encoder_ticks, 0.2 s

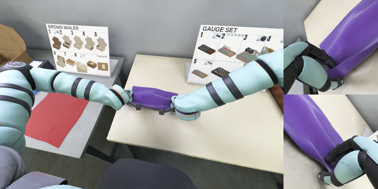R joints 111 36 -122 121 -157 68 -71, 439 -66 15, -3 0 -100, 100 6 -3, 21, tips 13 22 104, 18 56 105, 3 55 105. L joints 74 59 -87 128 59 -93 128, 440 150 17, 0 0 -100, -100 -6 0, 21, tips 13 -22 104, 18 -55 105, 3 -56 105. Torso joints 238. Base. Head 11 46. Camera 140 17 514, 58 14 -80, 20 -98 -3
3314,2462,655,3419,258,2820,1241,21,13,22,104,18,56,105,3,55,105,2890,2722,1063,3507,2721,991,3510,21,13,-22,104,18,-55,105,3,-56,105,238,0,0,2048,2179,2570

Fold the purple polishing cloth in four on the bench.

3313,2462,655,3415,260,2816,1239,14,13,26,104,18,52,105,3,50,105,2890,2722,1063,3507,2722,991,3510,13,13,-26,104,18,-50,105,3,-52,105,238,0,0,2048,2178,2570
